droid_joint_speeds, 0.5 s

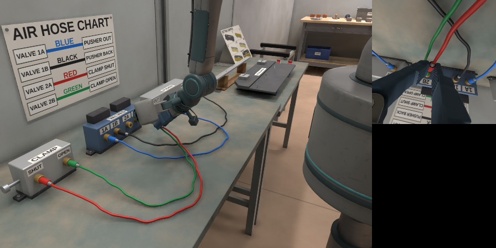R joints -29 65 110 17 -40 0, 597 260 921, 68 16 -72, -21 98 3, 12. Torso joints 412. Base. Camera -148 726 1346, 71 -56 -44, -62 -79 0

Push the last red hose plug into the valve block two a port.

[0.06, 0.10, -0.26, -0.41, 0.17, -0.05, 1.00, 0.000, 0.000, 0.000, 0.000]
